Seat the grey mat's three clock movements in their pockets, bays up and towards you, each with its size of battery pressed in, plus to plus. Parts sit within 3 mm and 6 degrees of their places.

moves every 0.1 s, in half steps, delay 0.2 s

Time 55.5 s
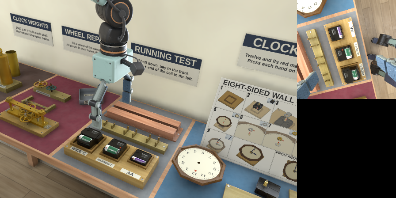C532 R482605392500600500457500410138e426475359

hold
hold
hold
hold
hold
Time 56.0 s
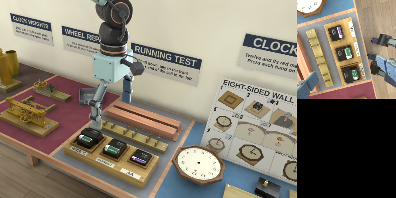C532 R482605392500600500457500410138e426475359

hold
hold
hold
hold
hold
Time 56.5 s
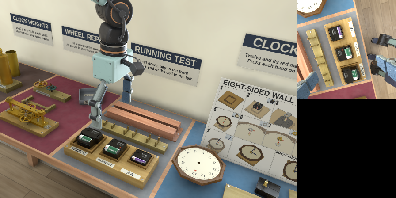C532 R482605392500600500457500410138e426475359

done
